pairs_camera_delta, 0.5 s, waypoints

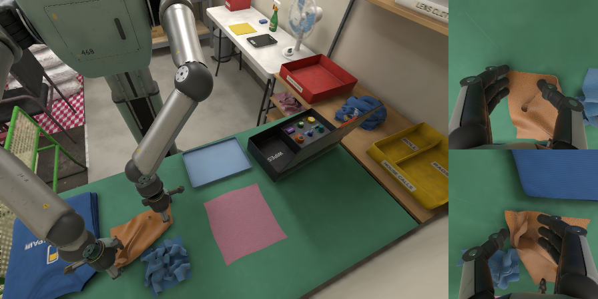R -368 379 693, 0 60 80, -55 -67 50, 51, tips 0 -35 145, 23 32 147, 0 34 146, -23 33 147. L -236 243 816, 0 59 81, 34 76 -55, 48, tips 0 33 145, 23 -32 147, 0 -32 147, -23 -32 147. Base. Camera 820, 0 -59 -81

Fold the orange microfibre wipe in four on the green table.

R: position x=-1 y=-14 z=-14 rotation rx=+0.1 ry=+0.3 rz=+0.1 grip=+2 thumb thumb_x=+0 thumb_y=-1 thumb_z=+0 index index_x=+0 index_y=+2 index_z=+0 middle middle_x=+0 middle_y=+0 middle_z=+0 ring ring_x=+0 ring_y=+1 ring_z=+0 | L: position x=+0 y=+2 z=+2 rotation rx=-0.1 ry=+0.0 rz=+0.0 grip=-3 thumb thumb_x=+0 thumb_y=+0 thumb_z=+0 index index_x=+0 index_y=+0 index_z=+0 middle middle_x=+0 middle_y=+2 middle_z=+0 ring ring_x=+0 ring_y=+0 ring_z=+0 | base forward=+0 left=+0 turn_left=+0.0
